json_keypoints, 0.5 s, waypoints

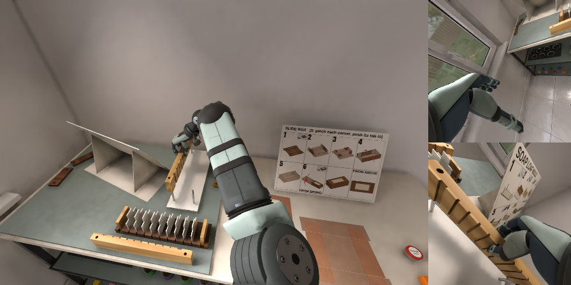R 519 -536 159, -2 -1 -100, 93 36 -2, 17, tips 13 24 104, 20 53 105, 6 53 105, -9 36 47. L 391 341 351, -1 0 -100, -97 25 1, 81, tips 13 10 103, 18 -89 104, 3 -89 105, -11 -90 102. Base. Head -61 38. Camera 97 -78 693, 39 -69 -61, -87 -49 0
{"right": {"points": [521.5, -535.0, 279.2, 501.8, -542.4, 159.6, 535.8, -529.0, 158.8], "thumb": [13.0, 23.9, 104.4], "index": [19.7, 53.1, 105.1], "middle": [5.6, 53.1, 105.2], "ring": [-8.6, 35.7, 47.1]}, "left": {"points": [391.6, 340.4, 471.1, 341.9, 353.3, 351.6, 439.4, 328.6, 350.6], "thumb": [12.6, 10.3, 103.3], "index": [17.8, -89.0, 104.3], "middle": [3.4, -89.5, 105.3], "ring": [-10.6, -90.1, 102.1]}, "base": [0.0, 0.0, 0.000], "head": [-1.057, 0.658]}

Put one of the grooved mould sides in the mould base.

{"right": {"points": [520.0, -535.3, 267.3, 508.2, -539.7, 147.5, 528.7, -531.7, 147.2], "thumb": [14.8, 44.3, 97.2], "index": [18.4, 43.0, 102.3], "middle": [5.1, 43.4, 101.0], "ring": [-8.6, 35.8, 47.1]}, "left": {"points": [390.9, 340.4, 471.3, 341.2, 353.2, 351.8, 438.7, 328.5, 350.9]}, "base": [-0.4, -0.2, 0.000], "head": [-1.048, 0.658]}
